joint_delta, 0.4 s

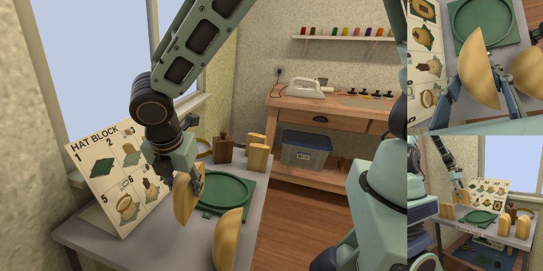R joints -41 36 -23 110 -14 44 -64, 468 61 143, 4 -40 -91, -100 -10 0, 56. Torso joints 427. Base. Camera 249 442 496, 36 -83 -43, -91 -41 2

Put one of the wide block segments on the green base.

R591483463516499465399492 B500500500
